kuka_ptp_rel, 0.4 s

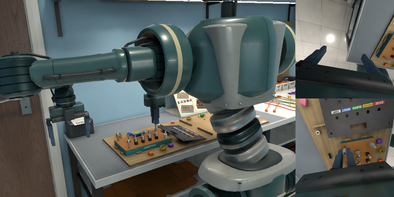R joints 70 11 -83 87 -110 92 -17, 436 19 83, 0 0 -100, -100 -4 0, 13. L joints 86 85 -97 114 85 -80 29, 360 407 123, 0 -1 -100, 0 -100 1, 110. Torso joints 416. Base. Camera -488 539 448, 86 -45 -24, -48 -88 -6

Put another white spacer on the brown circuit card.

R: PTP_REL {A1 -0.93, A2 -0.13, A3 -0.84, A4 -0.82, A5 -0.89, A6 -1.27, A7 -0.37}
R: GRIP(0.2)
